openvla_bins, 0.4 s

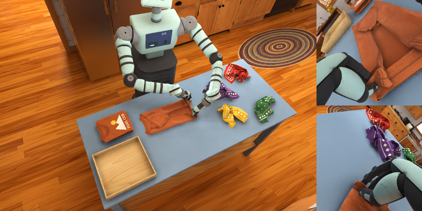R 197 -45 1529, 4 54 84, 94 -31 16, 2, tips 15 35 103, 21 48 105, 3 50 105. L 259 59 1459, -1 57 82, 86 -41 30, 1, tips 13 -36 101, 14 -50 104, 4 -49 104. Base. Camera 2098, 3 -57 -82

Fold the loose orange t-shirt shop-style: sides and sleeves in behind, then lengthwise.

114 125 112 131 135 126 0 128 128 128 128 128 128 128 127 128 115 124 113 132 136 122 0 127 127 128 128 128 128 128 128 128 128 128 128
